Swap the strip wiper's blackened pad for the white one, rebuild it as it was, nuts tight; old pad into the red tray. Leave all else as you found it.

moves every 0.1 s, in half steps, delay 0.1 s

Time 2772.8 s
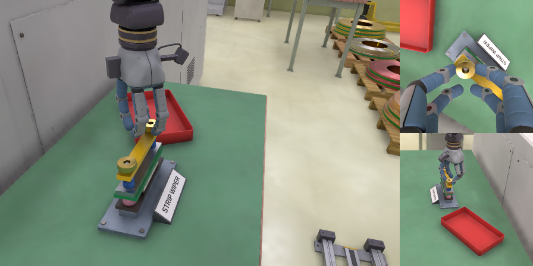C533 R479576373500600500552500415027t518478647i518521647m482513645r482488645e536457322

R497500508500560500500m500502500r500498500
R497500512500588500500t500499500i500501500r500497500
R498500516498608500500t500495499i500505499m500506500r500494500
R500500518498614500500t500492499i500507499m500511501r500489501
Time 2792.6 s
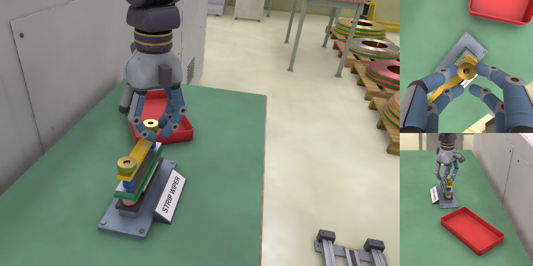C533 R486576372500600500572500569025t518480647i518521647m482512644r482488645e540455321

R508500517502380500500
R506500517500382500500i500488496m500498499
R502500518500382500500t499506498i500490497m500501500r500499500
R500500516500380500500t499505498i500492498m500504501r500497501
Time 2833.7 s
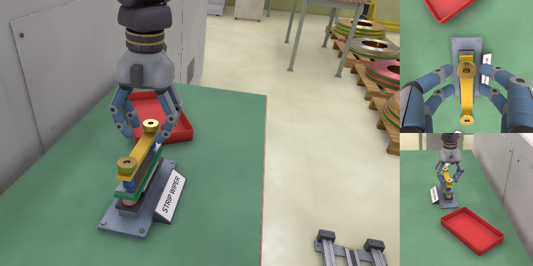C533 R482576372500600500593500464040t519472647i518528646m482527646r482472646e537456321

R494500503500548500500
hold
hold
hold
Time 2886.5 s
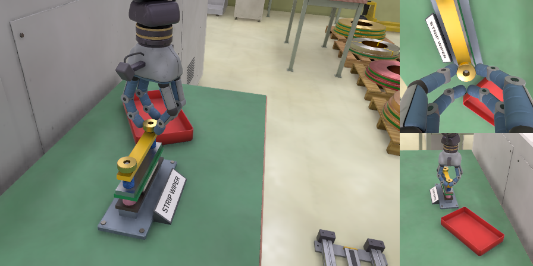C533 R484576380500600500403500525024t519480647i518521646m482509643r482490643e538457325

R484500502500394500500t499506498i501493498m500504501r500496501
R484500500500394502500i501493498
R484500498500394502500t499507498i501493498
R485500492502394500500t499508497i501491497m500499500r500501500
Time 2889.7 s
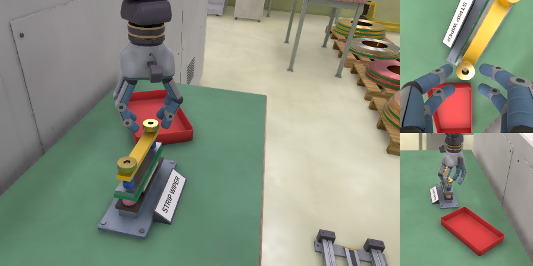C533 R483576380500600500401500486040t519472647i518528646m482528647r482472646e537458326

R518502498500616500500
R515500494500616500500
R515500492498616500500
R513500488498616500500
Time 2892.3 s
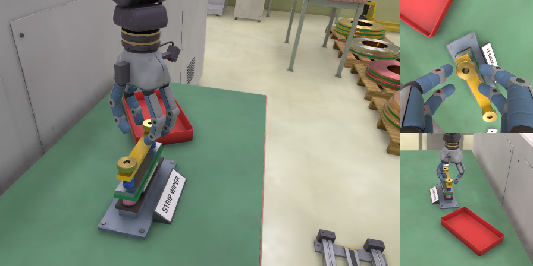C533 R481576372500600500583500444040t519472647i518528646m482528647r482472647e537456322

Rt500505500i500491500m500495500
Rt500505500i500496500m500495500r500505500
Rt500505500i500496500m500495500r500505500
Ri500501500r500505500
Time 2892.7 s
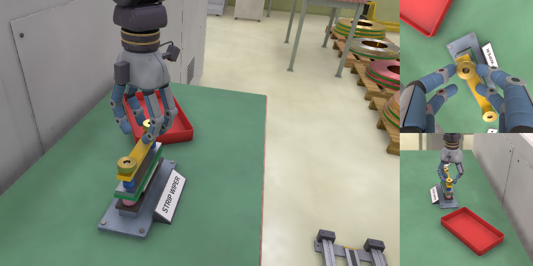C533 R481576372500600500583500445027t519478647i518522646m482521647r482478647e537456322

Rt500504499i500494499m500495499r500504499
Rt500508497i500488496m500490496r500509496
Rt500511495i500482494m500486494r500514494
Rr500512495
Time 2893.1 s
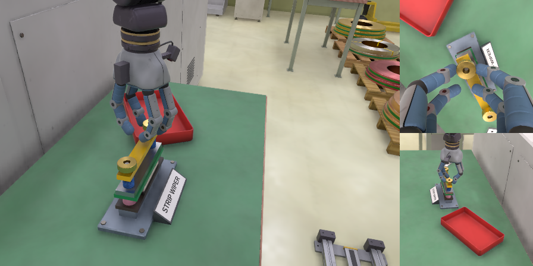C533 R481576372500600500583500445025t519480647i518520646m482512643r482487643e537456322

R502500500500494500500t500513495i500482494m500492497r500509497
R502500498500486500500r500504499
R504498498500470500500
R508498497500450500500
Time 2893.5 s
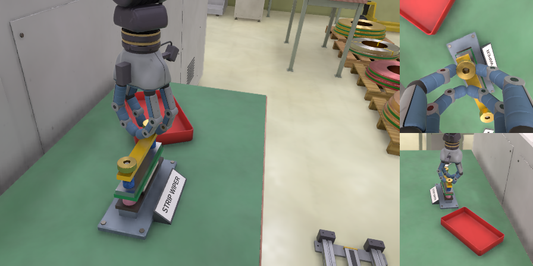C533 R481576372500600500589500454024t519480646i518520646m482506642r482493642e537456321

R512498497500426500500
R514500498502402500500
R516500500502388502500
R518500502500382500500
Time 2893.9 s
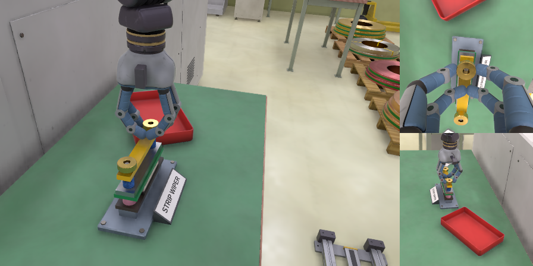C533 R484576371500600500599500514024t520481646i518520646m482506642r482493642e539455321

R517498506500380500500t499511497i500483494m500498500r500501500
R514500513502380500500i500484494m500499500
R512500515502382502500t499510497
R508500515500382500500t499509497i501486495m500501500r500499500
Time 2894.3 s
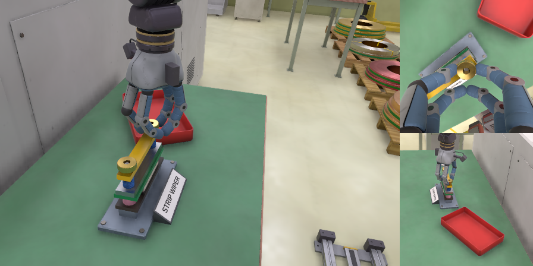C533 R487576374500600501557500582024t520480647i518520646m482507642r482493642e540455321

R508500515500380500500t499507498i501489497m500503502r500497502
R502500518500380500500t499506498i501490497m500505502r500495502
R500500516502380500500i501491498r500495502
R498500516502380500500t499505498i501492498m500504501r500496501
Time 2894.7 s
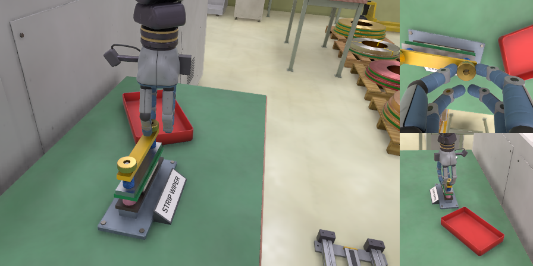C533 R487576377500600500478500597025t519480647i518521646m482511644r482489644e540456323

R492500515502380500500t499504498i501493498m500504501r500496501
R489500513500382500500t499505498i501491497m500501500r500499500
R487500510500382500500t499508498i501487496m500497499r500503499
R485500508500382500500t500512497i501482494m500491497r500509497
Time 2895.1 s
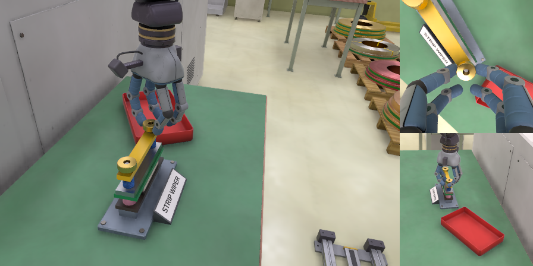C533 R485576379500600500413500550025t519480646i518521647m482513644r482487644e538457325

R483500506502380500500t500512496i501481493m500491496r500509496
R482500500502380500500i501483494m500494498r500506498
R482498500502382502500t499509497i501487496m500501501r500499501
R482498498500382502500t498506498i501491497m500505502r500495502
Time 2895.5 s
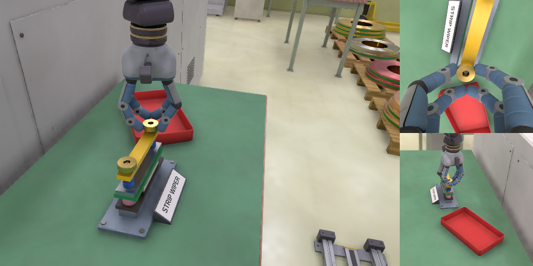C533 R482576379500600500405500470022t520480647i518519646m482507642r482493642e536458325

R481500496502380502500t498505498i501494498m500506502r500494502
R485500490502380500500t498504498i501495498m500507502r500493502
R490500485502382500500i502495499
R492500485500382502500t499507498i502492497m500501500r500499500
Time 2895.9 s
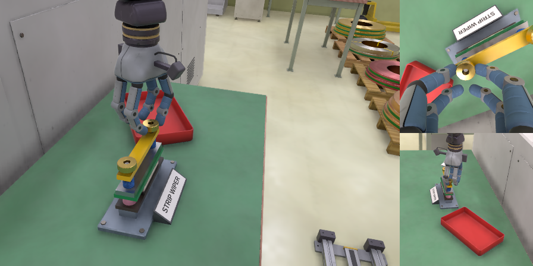C533 R480576378500600500449500414025t519479647i518520647m482513644r482487644e535458325

R496500482500382500500t500510497i501487496m500494498r500506498
R500500482500380500500t500513496i501483494m500490496r500510496
R502500482502392500500i501482493m500490496r500510496
R505500487500416502500i501483494m500495498r500505498
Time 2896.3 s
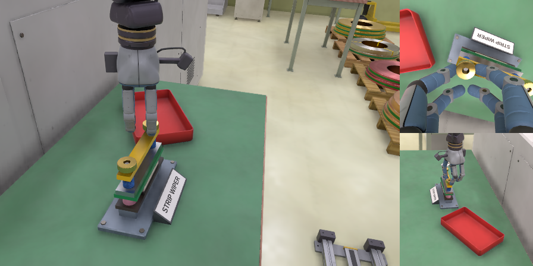C533 R479576374500600500536500407024t519480647i518520646m482506642r482493642e536457323

R503500492500446500500t499511496i501485495m500499500r500501500
R502500496500474500500t499510497i501487496m500501501r500499501
Rt499509497i501489496m500503501r500497501
Rt499508498i501490497m500504502r500496502
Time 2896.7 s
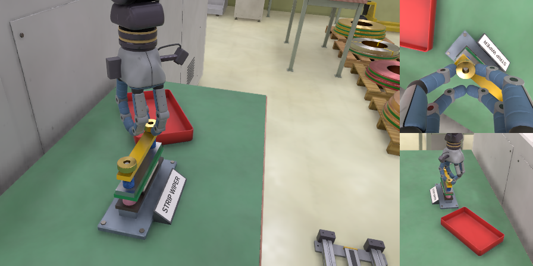C533 R480576373500600500558500418024t519479647i518520646m482508643r482491643e536457322

Rt499507498i501492498m500504502r500496502
R500500500500502500500t500504499i501496499m500501500r500499500
R500500500500508500500t500501500i500499500m500498499r500502499
R498500502500520500500t500499500i500501500
R496500504500534500500m500499499r500501499
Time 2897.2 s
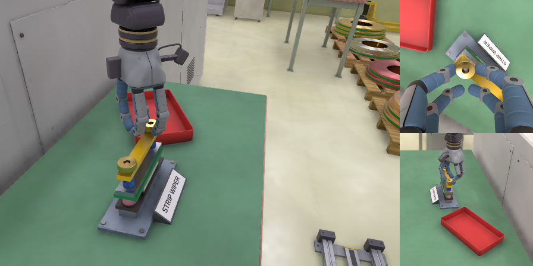C533 R480576373500600500555500416026t519478647i518520647m482509643r482490643e536457322

R497500508500558500500i500501500m500501500r500499500
R497500512498586500500t500499500i500501500
R498500516498606500500t500496500i500505500m500506501r500494501
R500500518498612500500t500492499i500508500m500515502r500486502
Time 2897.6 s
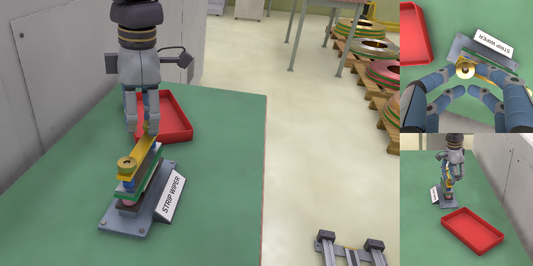C533 R479576375500600500520500402029t519477647i518522647m482509643r482490643e536457323

R504500518500612500500t500494499i500506500m500516503r500485503
R508502515500612498500t500498499m500513502r500488502
R512502513498612498500t500501500m500507502r500493502
R513500511498612500500m500504501r500496501
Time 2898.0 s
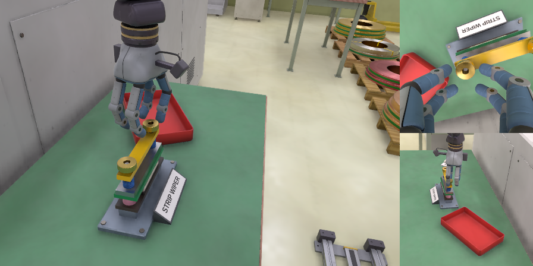C533 R480576378500600500445500417042t519470647i518528647m482524646r482476646e535458325

R515498510500612500500
R515500506500612500500
R516502502500612500500
R518500498498612500500
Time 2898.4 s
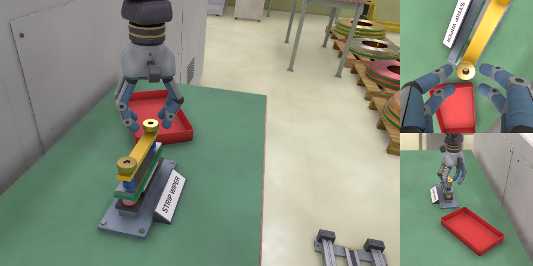C533 R483576380500600500401500490041t519472647i518528647m482527647r482473647e537458326

R516500496498612500500
R515500494498614500500
R513500490500612498500
R511498489500612498500
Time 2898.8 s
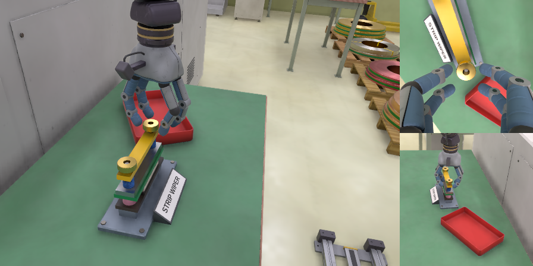C533 R486576379500600500423500564041t519472647i518528647m482528647r482473647e539456325

R507500489500588500500
R505500493500548500500
hold
hold
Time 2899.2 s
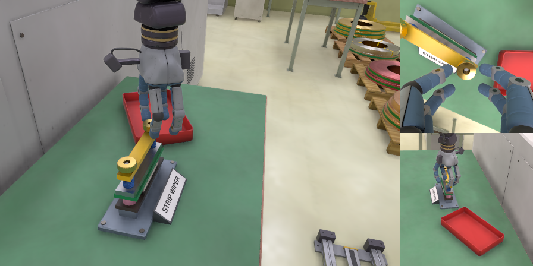C533 R488576377500600500463500593041t519472647i518528647m482528647r482473647e540456324

hold
Rt500504500i500496500m500497500r500503500
Rt500507500i500494500m500495500r500505500
Rt500505500
Rt500505500i500494500m500495500r500505500
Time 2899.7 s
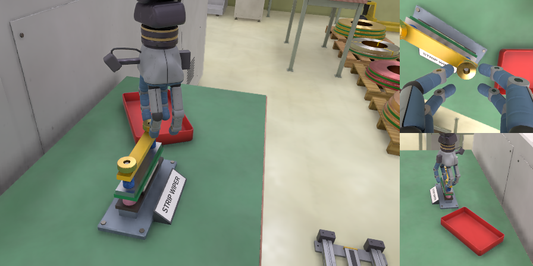C533 R488576377500600500463500593032t519476647i518525647m482525647r482476647e540456324

Rt500505500i500494500m500495500r500505500
Rt500501500i500498500m500499500r500501500
Rt500504498i500492497m500494498r500506498
Rt500509497i500486495m500489496r500511496
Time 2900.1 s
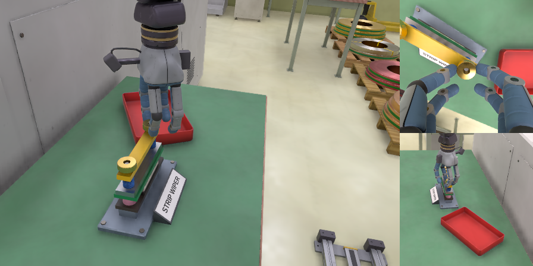C533 R488576378500600500463500593028t519479647i518522648m482520647r482480647e540456324

Rt500512495i500482493m500485494r500515494
Rt500511496m500489496r500511496
R500500500500496500500t500513496i500481494m500492498r500508498
R498500502500486500500t500512496m500497499r500503499
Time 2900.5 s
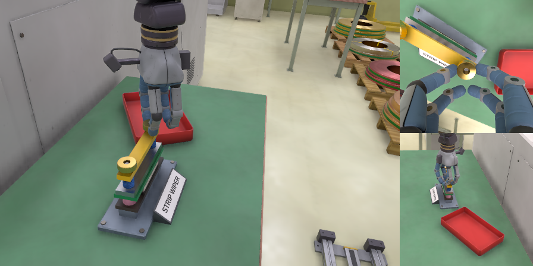C533 R487576377500600500463500593025t519480646i518521647m482507641r482493641e540456324

R496500504500468500500
R497500506500448502500i500482493m500498499r500502499
R493500509500426502500t500510496i500484494m500500501r500500501
R489500509500404500500t499509497i500486495m500501501r500499501
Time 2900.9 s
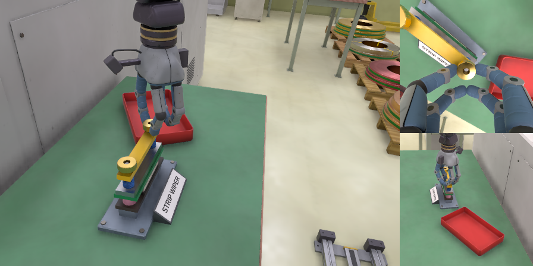C533 R487576378500600500445500583024t519480646i518520647m482507642r482493642e539456324

R485500508502390500500m500502501r500498501
R485500508502384500500t499508498i500487496
R485498508502384500500i500489497m500502501r500498501
R484500504500384500500
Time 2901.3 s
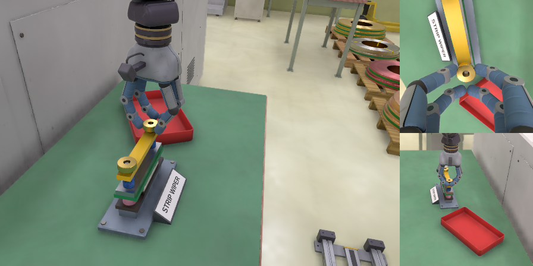C533 R484576379500600500403500526023t519480646i518520646m482508643r482492643e538457325

R484498500502384500500t499508498i500490497m500502501r500498501
R483500496502384500500t499507498i501491498m500503501r500497501
R485500490502382502500t499506498i501492497m500504501r500496501
R484500488500382502500t499505498i501494498m500505501r500495501
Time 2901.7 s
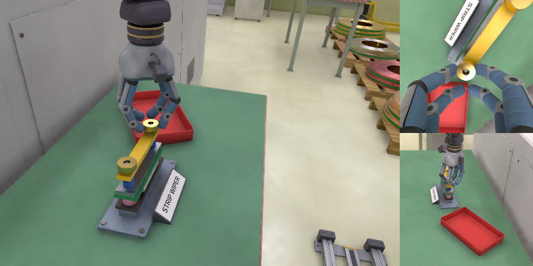C533 R481576379500600500420500440025t519480647i518520647m482511644r482489644e536458325

R490500483500384500500t499504498i501495498
R492500485502384500500i501495499
R498500482502384500500t500509497i501490497m500496499r500504499
R500500482500384500500t500512496i501486495m500492497r500508497
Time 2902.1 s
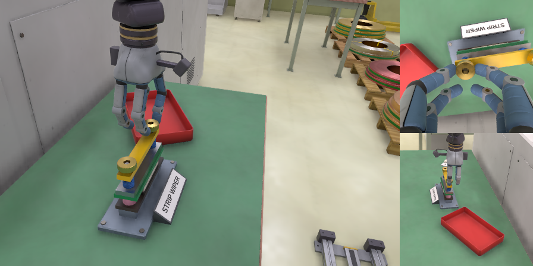C533 R479576377500600500479500402026t519479647i518520647m482515645r482485645e535458324

R502500484500396500500t500514495i501484494m500490496r500510496
R505498487500416500500i501483494m500492497r500508497
R503498492500444500500i501483494m500496499r500504499
R500500496500474500500t499512496i501485495m500499500r500501500
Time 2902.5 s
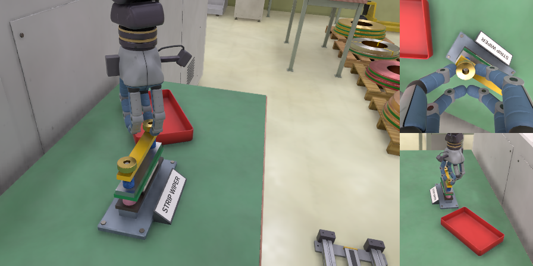C533 R480576374500600500552500415024t519479647i518519647m482507642r482493642e536457322

Ri501486495
Rt499510497i501487496m500501500r500499500
Ri501488496m500502501r500498501
R500500500500502500500t500505498i501494498m500501500r500499500
R500500500500508500500t501500500i500499500m500499500r500501500
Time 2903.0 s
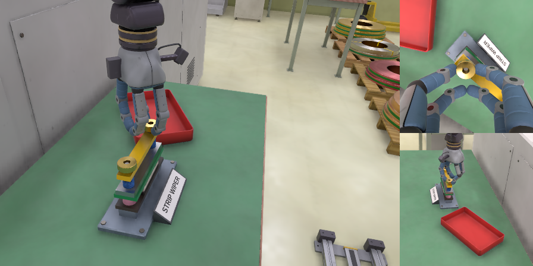C533 R480576373500600500557500418024t519480647i518520647m482508643r482492643e536457322

R498500502500520500500t500499500i500501500m500499500r500501500
R496500504500534500500m500501500r500499500
R497500508500558500500t499500500i500501500
R497500512500588500500t500499500i500501500m500502500r500498500
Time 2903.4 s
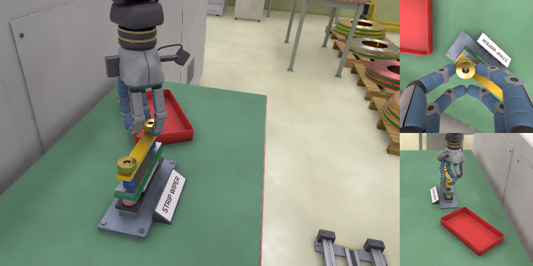C533 R479576374500600500542500409028t519478647i518522647m482508643r482492643e536457323

R498500516498608500500t500495499i500505499m500506500r500494500
R500500518498614500500t500491499i500507499m500515502r500485502
R504500518498616500500t500494500i500506500m500516503r500484503
R508502515500616500500t500498500i500503500m500513503r500487503
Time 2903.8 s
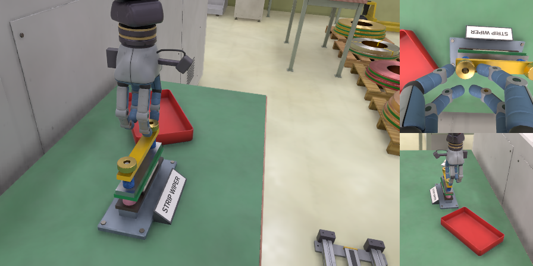C533 R479576377500600500480500402036t519473646i518525646m482514643r482487643e535458324

R512502513500616500500t499502500m500508502r500492502
R515500510500616500500
R517500508498616500500
R517500506498616500500
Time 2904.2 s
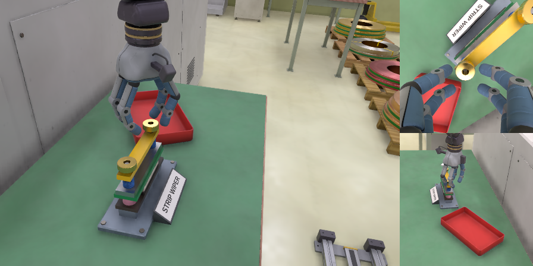C533 R481576380500600500410500457040t518472646i518528646m482527646r482473646e537458326

R516500502498616498500
R516500498500616498500
R515500494500616500500
R515500492500616500500
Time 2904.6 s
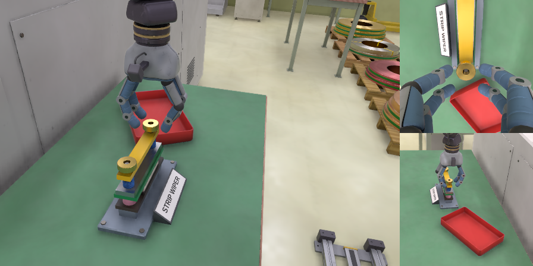C533 R485576380500600500407500536040t518472646i518528646m482527646r482473646e538457325

R515500488498616500500
R511500487498616500500
R508500485500616500500
R504502483500616500500
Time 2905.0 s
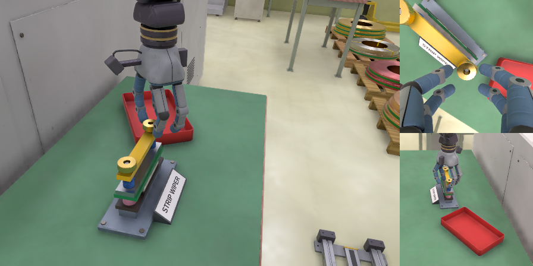C533 R487576377500600500462500592040t518472646i518528646m482527646r482473646e540456323

R500500482498616500500
R496500482498616500500
R492500485498616500500
R490500485500616500500
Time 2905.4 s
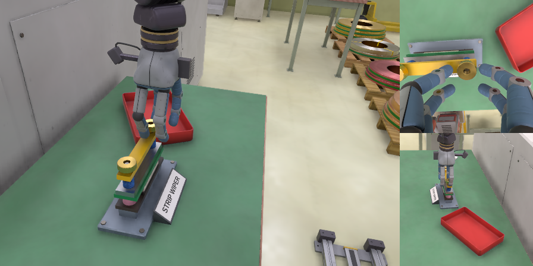C533 R487576374500600500541500591040t518472646i518528646m482527646r482473646e540455322

R488500487500616500500
R485500490498616498500
R483500494498616500500
R483500496498616500500
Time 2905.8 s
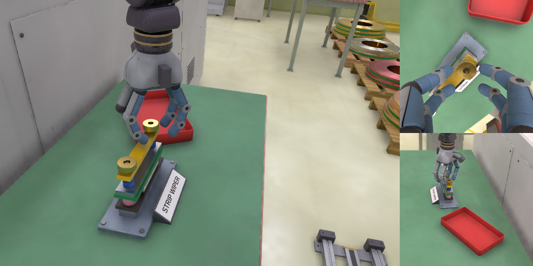C533 R485576372500600500594500533040t518472646i518528646m482527646r482473646e539455321

R484500500500616500500
R482502504498616498500
R486500504500592500500
R492500503500548500500
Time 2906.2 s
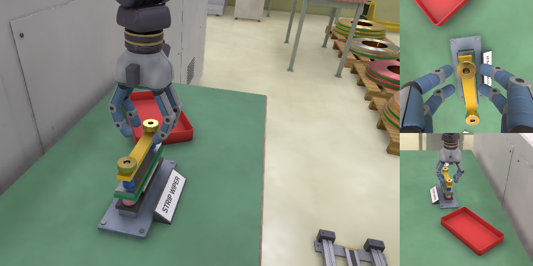C533 R481576372500600500589500455040t518472646i518528646m482527646r482473646e537456322

R498500500500514500500
hold
R502500500
hold
Rt500501500i500499500m500499500r500501500
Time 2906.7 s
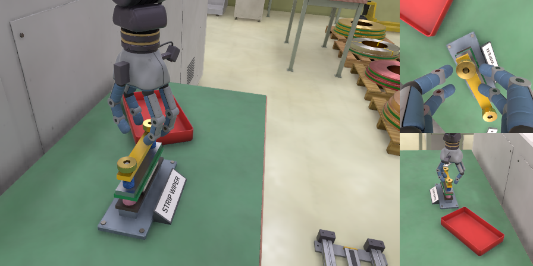C533 R481576372500600500583500445040t518472646i518528646m482527646r482473646e537456322

Rt500504500i500495500m500496500r500504500
Rt500508500i500492500m500492500r500508500
Rt500504500i500496500m500496500r500504500
Rt500504500i500495500m500496500r500504500
Rt501500500i500499500m500499500r500501500
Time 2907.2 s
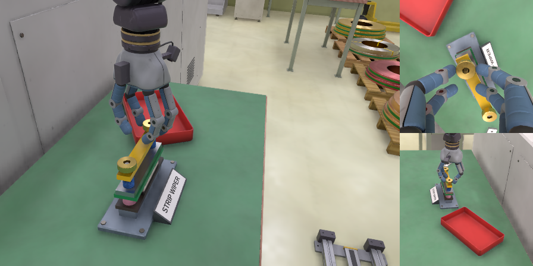C533 R481576372500600500583500445028t518478646i518522646m482522646r482478646e537456322

Rt500504499i500494499m500494499r500506499
Rt500509497i500488496m500489496r500511496
R500500500500498500500t500512496i500483494m500485495r500515495
R502500500500490500500
R502500498500478500500t500512496i500483494m500492497r500508497
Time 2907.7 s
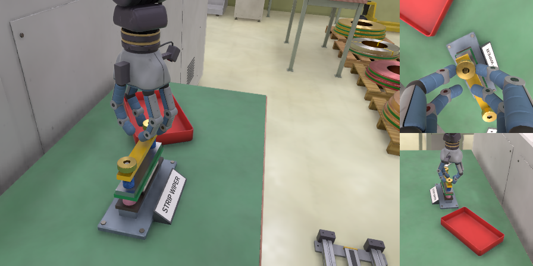C533 R481577372500600500584500445025t518479646i518520646m482512643r482488643e537456322

R506498497500460500500m500496499r500504499
R510498497500440500500
R514498498502414500500
R516500498502394500500
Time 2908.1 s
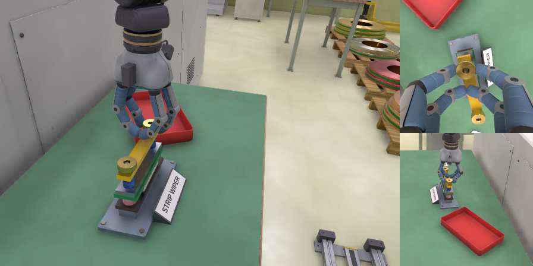C533 R482576371500600500597500475024t519480646i518520646m482507642r482493642e538455321

R516500502500384500500
R517500504500380500500
R515500510500380502500
R515500508500380500500
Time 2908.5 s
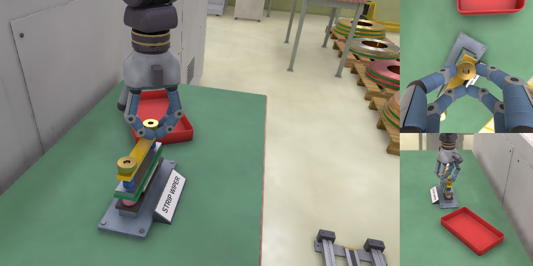C533 R486576372500600500585500553024t519480646i518520646m482507642r482493642e540455321

R510498515502382500500
R506500515502380500500
R502500518500380502500
R500500518500380500500
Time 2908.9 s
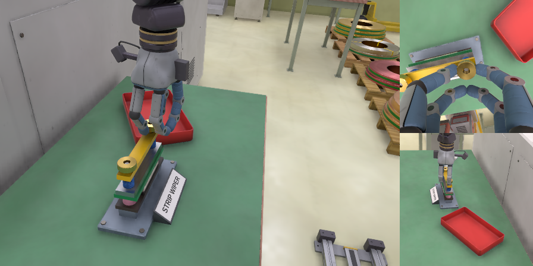C533 R488576375500600500519500598024t519481646i518521646m482507642r482493642e540455323

R500500516500382500500
R496500517502382500500i501483494m500498499r500502499
R491500513502380500500i501483494
R489500513502380500500t499510497i502484495
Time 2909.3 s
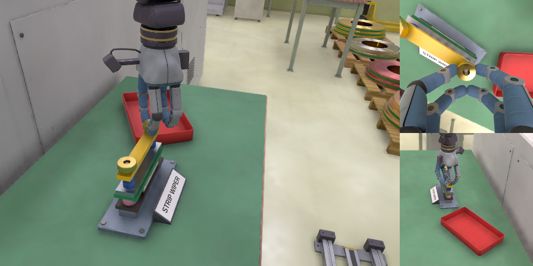C533 R486576378500600500441500581024t519480646i518520646m482507642r482493642e539456324

R485500510500380500500i502484495m500499500
R485500508500380500500i502484494r500501500
R485500506502380500500i502485495
R482500500502380500500t499508497i502487495m500501500r500498500
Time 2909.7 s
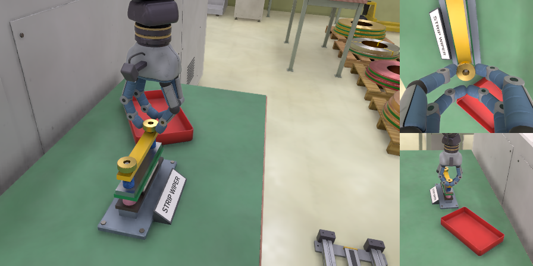C533 R484576380500600500401500510023t519480646i518520646m482507642r482493642e537458326

R482498498502380502500t499508497i502487495r500499500
R483500492500382500500i502488496m500502500r500498500
R485498490500382500500i502487496m500501500r500500501
R486500487500380500500t499511496i503485495m500498499r500503499
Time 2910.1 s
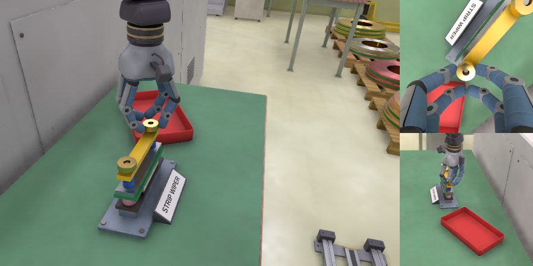C533 R480576379500600500425500434024t519480646i518520646m482508642r482492642e535458325

R492498483502380502500t499512496i503484494m500496499r500504499
R492500483502382502500i503484494
R500500482502382500500i503484494
R500500482500384500500t499511496i503486495m500499499r500501499
